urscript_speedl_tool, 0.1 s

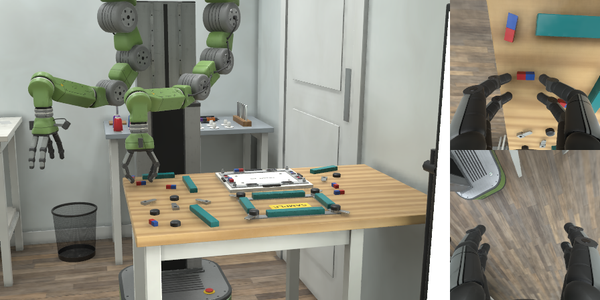R -604 436 1920, 0 100 0, -16 1 -99, 126, tips 18 -74 147, 18 74 147, -18 74 147, -18 -74 147. L -277 481 1853, 3 99 -12, 97 0 24, 45, tips 18 30 147, 18 -30 147, -18 -30 147, -18 30 147. Base. Camera 509, 0 20 98, 100 0 0

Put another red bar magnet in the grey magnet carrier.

speedl(in_tool([0.000, 0.000, 0.000, 0.00, 0.00, 0.00]), a=5) # right
rq_move(0) # right
set_thumb([0.000, 0.000, 0.000]) # right
set_index([0.000, 0.000, 0.000]) # right
set_middle([0.000, 0.000, 0.000]) # right
set_ring([0.000, 0.000, 0.000]) # right
speedl(in_tool([0.004, 0.003, 0.031, 0.00, 0.00, 0.00]), a=5) # left
rq_move(167) # left
set_thumb([0.000, 0.000, 0.000]) # left
set_index([0.000, 0.000, 0.000]) # left
set_middle([0.000, 0.000, 0.000]) # left
set_ring([0.000, 0.000, 0.000]) # left
set_base([0.000, 0.000, 0.00])
